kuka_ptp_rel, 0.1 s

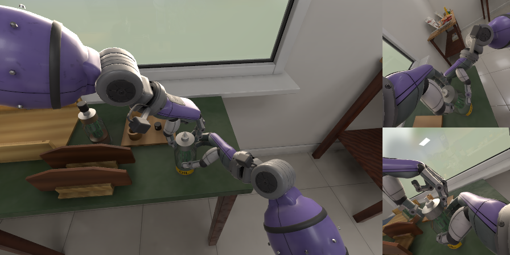R joints 21 13 -7 123 45 -51 42, 466 -39 73, 16 88 -45, 98 -17 1, 53, tips 15 12 124, 20 79 125, 4 81 125, -12 78 121. L joints 137 28 -119 109 93 -29 10, 467 -35 132, 0 1 -100, -34 94 0, 39, tips 14 -20 124, 24 -74 126, 6 -73 125, -10 -42 56. Torso joints 402. Base. Camera 175 -11 483, 68 -9 -73, -14 -99 0

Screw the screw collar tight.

R: PTP_REL {A1 -0.10, A2 0.03, A3 -0.01, A4 -0.12, A5 0.10, A6 0.15, A7 -0.13}
R: GRIP(38.0)
L: PTP_REL {A1 -5.20, A2 0.59, A3 6.10, A4 -3.04, A5 4.01, A6 -5.63, A7 -11.96}
L: GRIP(24.7)
